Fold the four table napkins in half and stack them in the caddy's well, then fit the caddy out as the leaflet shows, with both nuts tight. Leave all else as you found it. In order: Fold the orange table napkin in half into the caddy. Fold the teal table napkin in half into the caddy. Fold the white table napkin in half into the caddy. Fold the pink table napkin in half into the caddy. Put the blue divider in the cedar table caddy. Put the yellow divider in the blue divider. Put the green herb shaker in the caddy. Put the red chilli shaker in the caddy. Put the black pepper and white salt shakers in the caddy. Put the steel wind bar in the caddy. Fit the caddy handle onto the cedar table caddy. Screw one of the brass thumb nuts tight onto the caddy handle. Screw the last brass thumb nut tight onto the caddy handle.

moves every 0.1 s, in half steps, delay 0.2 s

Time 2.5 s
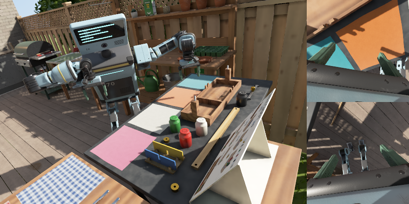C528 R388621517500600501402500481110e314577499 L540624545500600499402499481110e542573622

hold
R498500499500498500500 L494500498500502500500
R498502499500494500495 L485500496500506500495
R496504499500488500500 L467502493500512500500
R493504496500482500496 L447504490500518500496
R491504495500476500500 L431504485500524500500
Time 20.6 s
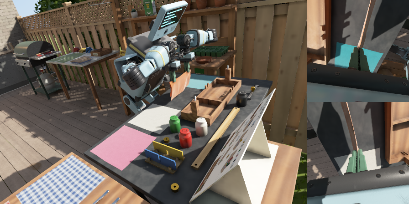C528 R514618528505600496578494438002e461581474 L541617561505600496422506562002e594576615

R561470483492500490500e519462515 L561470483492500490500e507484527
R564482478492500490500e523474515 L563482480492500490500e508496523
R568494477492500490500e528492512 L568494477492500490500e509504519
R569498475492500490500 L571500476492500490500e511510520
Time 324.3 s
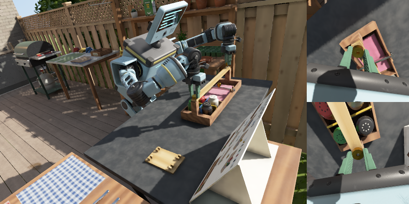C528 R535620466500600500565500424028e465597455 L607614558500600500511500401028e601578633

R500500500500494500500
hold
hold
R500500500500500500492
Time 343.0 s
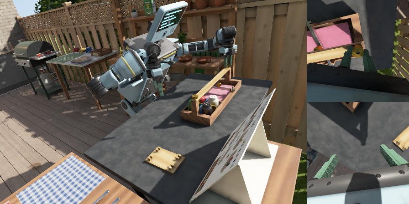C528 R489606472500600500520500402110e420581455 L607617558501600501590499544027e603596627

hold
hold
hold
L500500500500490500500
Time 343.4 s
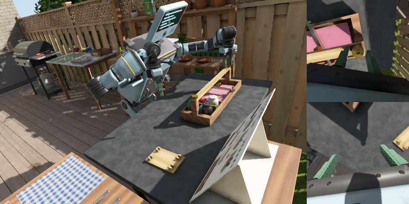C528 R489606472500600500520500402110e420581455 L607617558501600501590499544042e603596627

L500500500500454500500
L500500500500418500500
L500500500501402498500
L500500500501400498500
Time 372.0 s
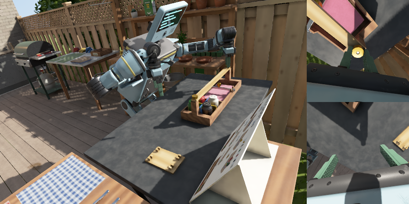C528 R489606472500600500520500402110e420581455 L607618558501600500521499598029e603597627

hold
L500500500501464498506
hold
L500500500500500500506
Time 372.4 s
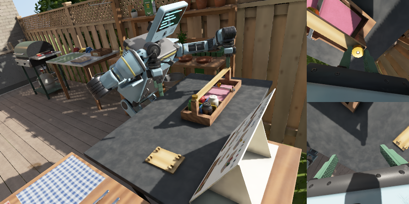C528 R489606472500600500520500402110e420581455 L607618558500600500524500597029e603597627

L500500500500500500514
hold
hold
hold
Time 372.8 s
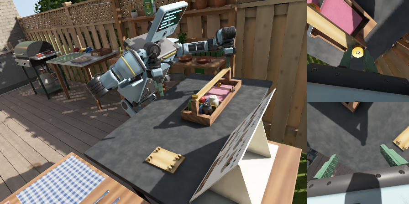C528 R489606472500600500520500402110e420581455 L607618558501600500524499597035e603597627

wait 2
L500500500500480500500
L500500500500442500500
L500500500500410500500
L500500500501398498500
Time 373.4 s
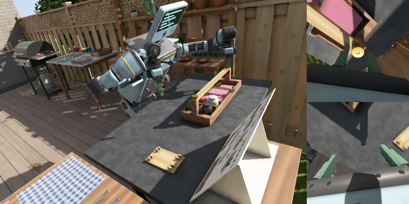C528 R489606472500600500520500402110e420581455 L607618558501600500513500599043e603597627

L498500499501396498500
L498500499500402500500
L499500502500436500500
L499500502500476500500
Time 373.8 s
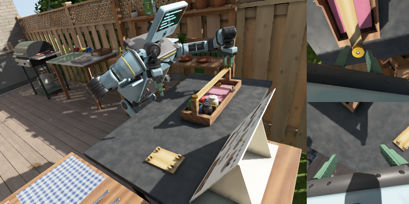C528 R489606472500600500520500402110e420581455 L607618558501600501442500582043e603597627

L500500500
hold
hold
hold
L500500500500500500497
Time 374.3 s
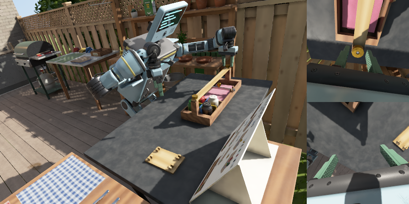C528 R489606472500600500520500402110e420581455 L607618558500600501428500569043e603597627

L500500500500500500497
L500500500500500500497
hold
L500500500500500500497
hold
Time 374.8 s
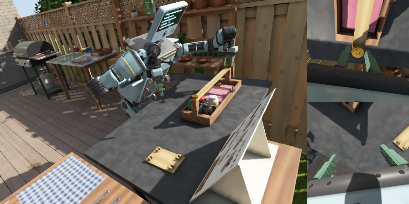C528 R489606472500600500520500402110e420581455 L607618558500600501428500569037e603597627

L500500500500500500497
hold
L500500500500500500497
hold
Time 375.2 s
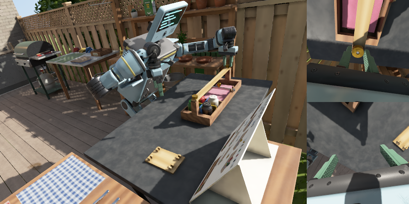C528 R489606472500600500520500402110e420581455 L607618558500600501428500569031e603597627

L500500500500500500497
hold
L500500500500500500497
L500500500500500500497
L500500500500500500497
L500500500500500500497
L500500500500500500497
L500500500500500500497
L500500500500500500497
L500500500500500500497
L500500500500500500497
L500500500500500500497
L500500500500500500497
L500500500500500500497
L500500500500500500497
L500500500500508500497
L500500500500518500497
L500500500500522500500
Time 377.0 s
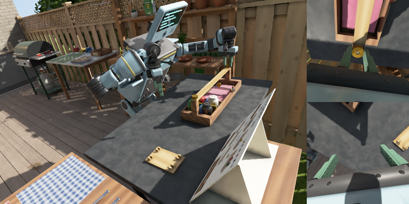C528 R489606472500600500520500402110e420581455 L607618558500600501428500569029e603597627

L500500500500522500497
L500500500500522500497
L500500500500522500497
L500500500500522500500
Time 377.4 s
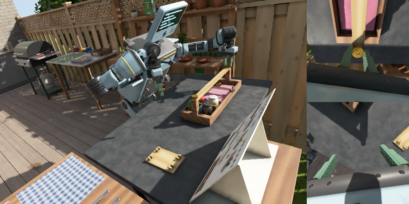C528 R489606472500600500520500402110e420581455 L607618558501600500440500580028e603597627

L500500500500520500500
L500500500500514500500
L500500500500510500500
L500500500500510500500
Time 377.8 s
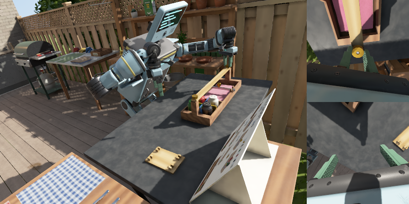C528 R489606472500600500520500402110e420581455 L607618558501600500450500587029e603597627

L500500500500500500500
hold
L500500500500496500500
hold
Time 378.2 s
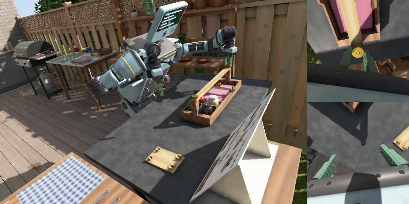C528 R489606472500600500520500402110e420581455 L607618558501600500454500589029e603597627

hold
L500500500500500500514
hold
hold
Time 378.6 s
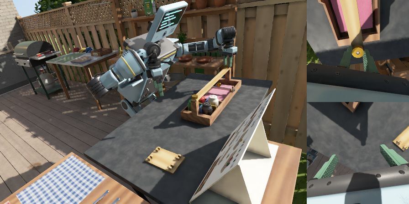C528 R489606472500600500520500402110e420581455 L607618558501600500453500588029e603597627

hold
hold
L500500500500484500500
L500500500500452500500
L500500500500442500500
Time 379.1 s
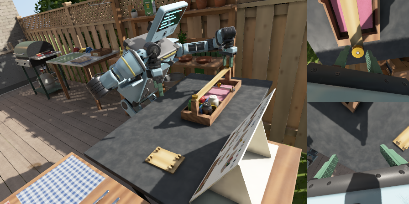C528 R489606472500600500520500402110e420581455 L607618558501600500453500588043e603597627

L500500500500464500500
hold
hold
hold
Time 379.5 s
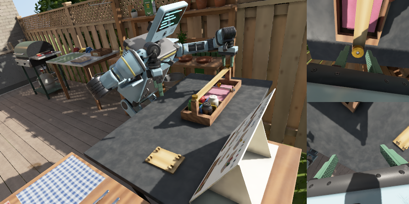C528 R489606472500600500520500402110e420581455 L607618558501600500428500569043e603597627

hold
L500500500500500500492
hold
L500500500500500500492
L500500500500500500492
hold
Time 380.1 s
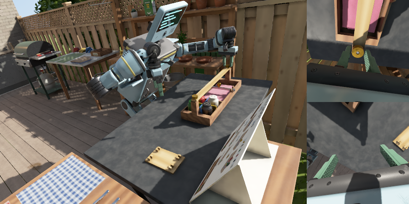C528 R489606472500600500520500402110e420581455 L607618558501600500428500569034e603597627

L500500500500500500492
hold
hold
hold
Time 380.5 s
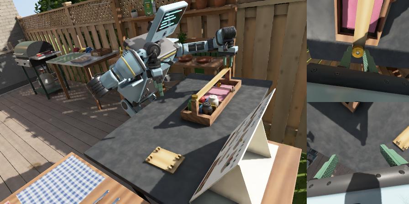C528 R489606472500600500520500402110e420581455 L607618558501600500428500569028e603597627

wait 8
L500500500500504500500
L500500500500512500500
L500500500500520500500
L500500500500522500500
L500500500500522500500
L502500501500522500500
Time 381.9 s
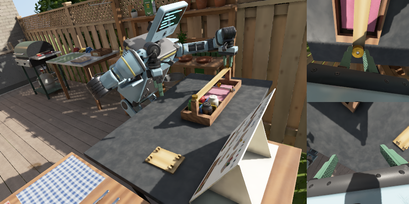C528 R489606472500600500520500402110e420581455 L607618558501600500434500575028e603597627

L500500500500524500500
L500500500500524500500
L500500500500520500500
L500500500500496500500
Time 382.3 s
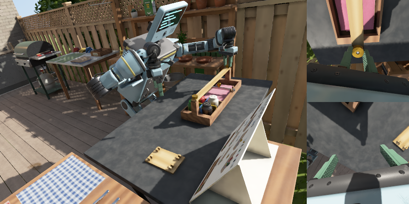C528 R489606472500600500520500402110e420581455 L607618558501600500445500584027e603597627

hold
hold
hold
hold
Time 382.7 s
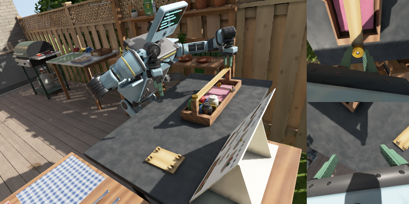C528 R489606472500600500520500402110e420581455 L607618558501600500448500585027e603597627

L500500500500498500516
hold
hold
hold
hold
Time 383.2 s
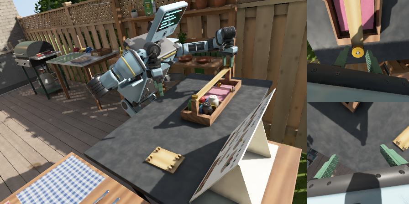C528 R489606472500600500520500402110e420581455 L607618558501600500447501585043e603597628

L500496500
L500490500500500500503e500482506
L500478500e500470506
L499470502499500502504e499468502
L496466505499498502500e499468504
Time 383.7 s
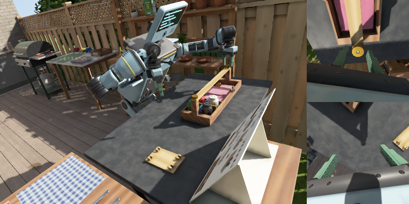C528 R489606472500600500520500402110e420581455 L607615558501600500447500585046e603593628

L494466513499492502510e499468512
L488474528500484500500e498470529
L484482543500476500510e499470549
Re502502501 L479490554500470500500e495470563
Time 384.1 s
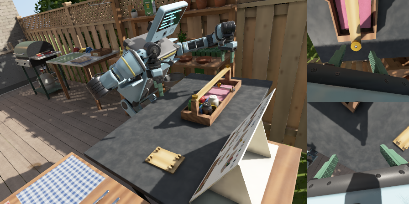C528 R489606471500600500520500402110e420580455 L605609561500600500442500582060e603587631

L475496560499468502510e491472572
L475494562500466500500e487470571
L474496564500466500510e482470574
L474496564499466502500e482484566
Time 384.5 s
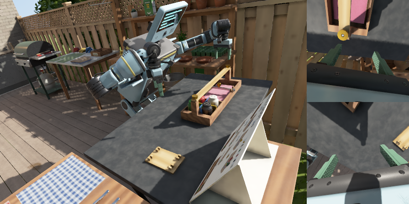C528 R489606472500600500520500402110e420580455 L601607572500600500427500568080e602582642

L474496564499466502510e483500562
L475498562502466501500e483502555
L475496562502466501510
L477496556500468500500
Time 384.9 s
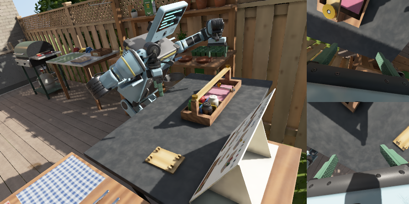C528 R489606472500600500520500402110e420580455 L596607585500600499412500547100e598579657

L481496547499474502500
L487498534501482502500
L492498521502488501500
L495500509
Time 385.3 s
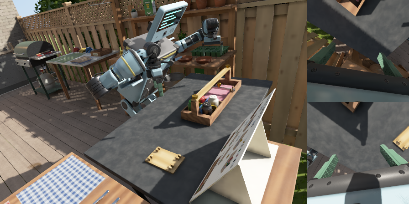C528 R489606472500600500520500402110e420580455 L591606597500600499404500527110e594580668

hold
L500500500
hold
hold
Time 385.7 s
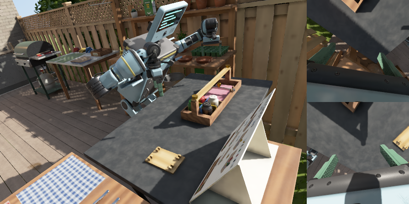C528 R489606472500600500520500402110e420580455 L591606598500600500403500524110e593581670

hold
hold
hold
hold
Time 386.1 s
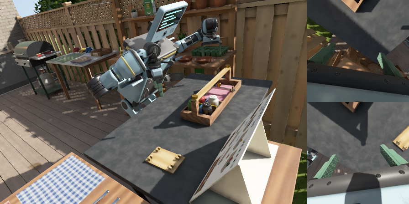C528 R489606472500600500520500402110e420580455 L591606598500600500403500524110e593581670

hold
hold
hold
hold
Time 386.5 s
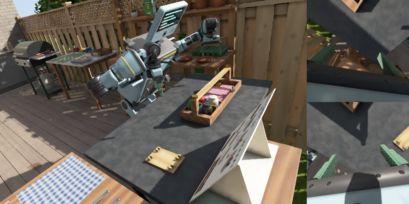C528 R489606472500600500520500402110e420580455 L591606598500600500403500524110e593581670

done
